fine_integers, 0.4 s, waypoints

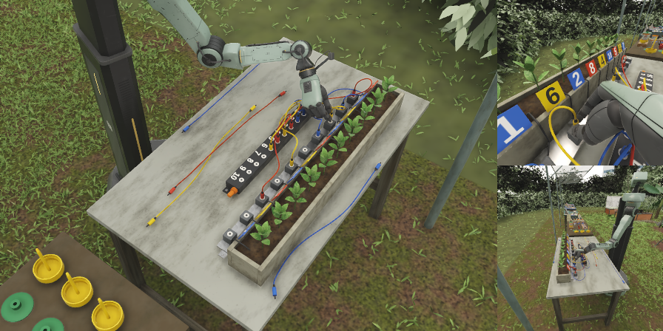R 489 -565 877, 39 -42 -82, -77 -63 -5, 0, tips 19 43 149, 21 69 151, 9 54 78, -14 51 69. Base. Camera -545 -1541 2270, 36 52 -77, 83 -56 0
48893,-56504,87669,25290,-12246,8243,0,1891,4285,14863,2144,6922,15057,862,5389,7780,-1359,5059,6923,0,0,0

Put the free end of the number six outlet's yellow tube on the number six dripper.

48960,-56591,86945,25277,-12225,8301,0,1992,5023,14668,2244,6112,14814,860,5394,7802,-1361,5058,6937,11,1,0
